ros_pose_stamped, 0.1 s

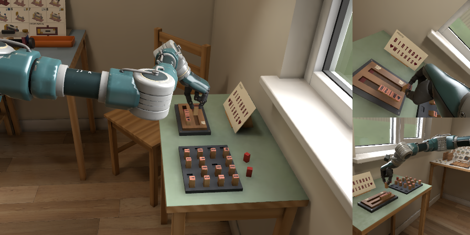R 655 -239 102, 0 1 -100, 76 -64 0, 4, tips 15 33 124, 16 59 125, 6 44 64, -10 42 57, -22 41 51. Base. Camera -125 -894 687, 61 59 -53, 71 -71 3
pose: {position: {x: 0.6545, y: -0.2388, z: 0.1019}, orientation: {x: -0.907, y: -0.422, z: -0.003, w: 0.003}}
gripper: {position: 0.0037}
thumb: {thumb_x: 0.0150, thumb_y: 0.0330, thumb_z: 0.1239}
index: {index_x: 0.0156, index_y: 0.0595, index_z: 0.1253}
middle: {middle_x: 0.0064, middle_y: 0.0440, middle_z: 0.0638}
ring: {ring_x: -0.0096, ring_y: 0.0415, ring_z: 0.0570}
little: {little_x: -0.0216, little_y: 0.0411, little_z: 0.0513}
base: {forward: 0.0000, left: 0.0000, turn_left: 0.000}

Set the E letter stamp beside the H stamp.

pose: {position: {x: 0.6785, y: -0.1908, z: 0.1022}, orientation: {x: -0.906, y: -0.424, z: -0.003, w: 0.003}}
gripper: {position: 0.0000}
thumb: {thumb_x: 0.0157, thumb_y: 0.0401, thumb_z: 0.1216}
index: {index_x: 0.0167, index_y: 0.0516, index_z: 0.1230}
middle: {middle_x: 0.0064, middle_y: 0.0450, middle_z: 0.0629}
ring: {ring_x: -0.0106, ring_y: 0.0423, ring_z: 0.0561}
little: {little_x: -0.0216, little_y: 0.0421, little_z: 0.0505}
base: {forward: 0.0001, left: 0.0000, turn_left: 0.000}
